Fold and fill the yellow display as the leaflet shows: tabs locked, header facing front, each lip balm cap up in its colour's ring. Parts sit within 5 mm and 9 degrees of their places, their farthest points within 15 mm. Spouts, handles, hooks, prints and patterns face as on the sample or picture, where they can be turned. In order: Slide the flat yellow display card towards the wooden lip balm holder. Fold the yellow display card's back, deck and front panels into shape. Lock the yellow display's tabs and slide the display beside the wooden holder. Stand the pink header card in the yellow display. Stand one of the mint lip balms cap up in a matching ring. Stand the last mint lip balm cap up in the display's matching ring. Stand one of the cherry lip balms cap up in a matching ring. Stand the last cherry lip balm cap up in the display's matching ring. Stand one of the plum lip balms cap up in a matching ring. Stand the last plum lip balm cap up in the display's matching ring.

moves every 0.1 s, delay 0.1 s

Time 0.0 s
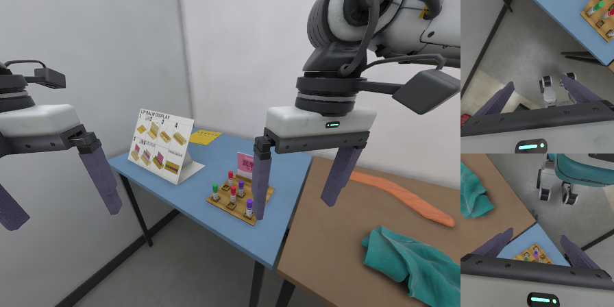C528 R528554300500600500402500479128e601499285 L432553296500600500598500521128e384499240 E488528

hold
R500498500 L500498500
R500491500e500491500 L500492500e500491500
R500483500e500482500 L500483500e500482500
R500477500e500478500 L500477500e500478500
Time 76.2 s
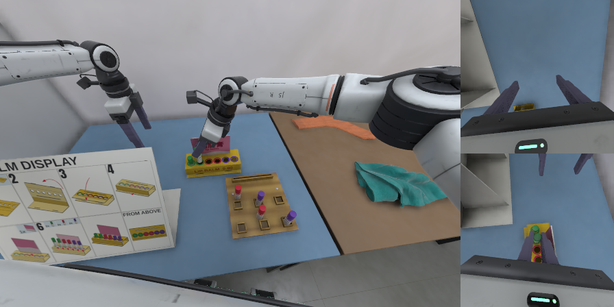C548 R469602343451587506512500599018e561528295 L419598360499600502487498599102e388519292 E508548

R500510500
R500514500
R500517500
R500517500
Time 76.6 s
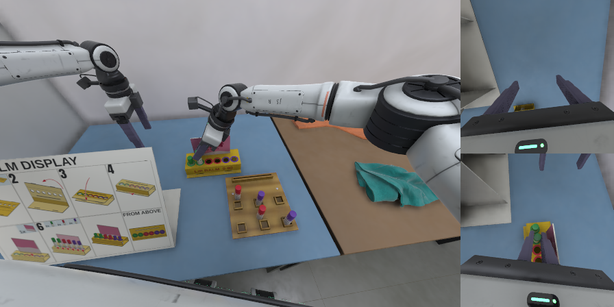C548 R469607343451587506512500599018e561532295 L419598360499600502487498599102e388519291 E508548

R501515500500500500507
R501509500
hold
hold
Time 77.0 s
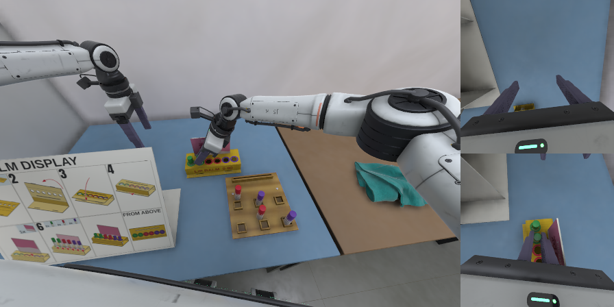C548 R469612343451587506512500599019e561534295 L419598360499600501487498599102e388519291 E508548

hold
hold
hold
hold
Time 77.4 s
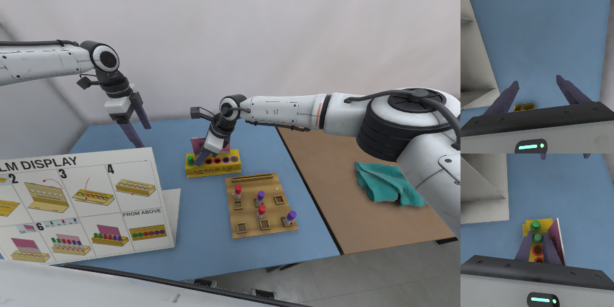C548 R469612343451587506512500599025e561534295 L419598360499600502487498599102e388519291 E508548

R506492499
R514484497
R524479492
R531478483
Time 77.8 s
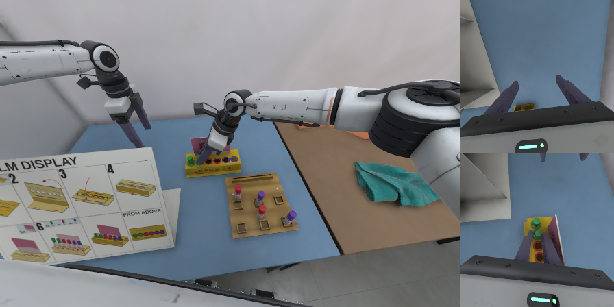C548 R475606341451587506512500599025e568529295 L419598360499600501487498599102e388519291 E508548

R533484474
R533492466
R532497463
R532497462e537484482
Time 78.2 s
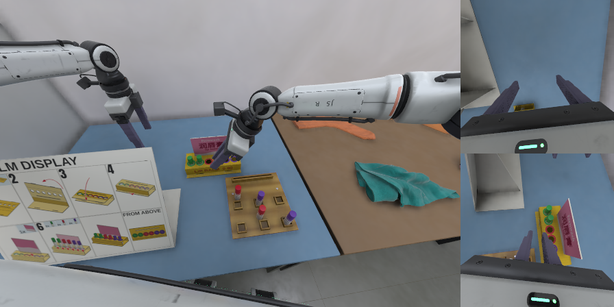C548 R488602330451587507512499599025e582523291 L419598360499600501487498599102e388519291 E508548

R531497463e534486481
R529497465e532488480
R523498472e525491483
R517499480e517494487
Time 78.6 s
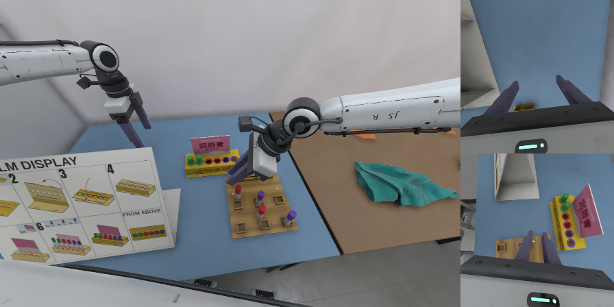C548 R502600313450587507512499599025e600516280 L419598360499600501487498599102e388519292 E508548

R508500490
R502500497
hold
hold
